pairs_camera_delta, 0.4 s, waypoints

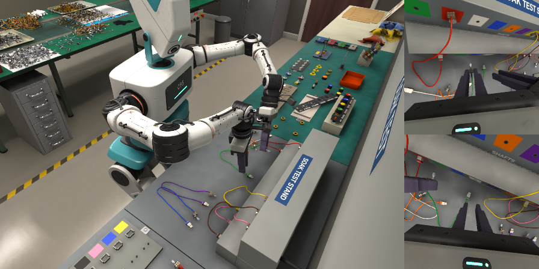R 158 123 1020, 13 76 64, -37 63 -68, 24. L 248 52 1075, -8 97 23, -44 17 -88, 14. Base. Camera 820, 2 -76 -65

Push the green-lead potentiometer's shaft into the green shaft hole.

R: position x=+15 y=+6 z=+23 rotation rx=-2.5 ry=-4.4 rz=-2.2 | L: position x=+19 y=-16 z=+13 rotation rx=-7.8 ry=+0.7 rz=+7.3 grip=-14 | base forward=+0 left=+0 turn_left=+0.0
